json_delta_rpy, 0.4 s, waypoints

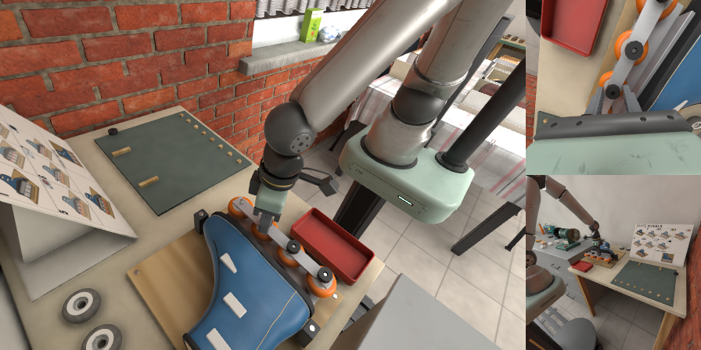R 485 -69 97, 0 0 -100, 87 48 0, 35. Base. Camera 761 102 526, -59 -43 -69, -69 71 14

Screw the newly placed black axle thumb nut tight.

{"arm": {"position": {"x": 0.1, "y": -0.3, "z": 0.1}, "rotation": {"roll": -0.1, "pitch": 0.0, "yaw": 47.9}}, "base": {"forward": 0.0, "left": 0.2, "turn_left": 0.0}}
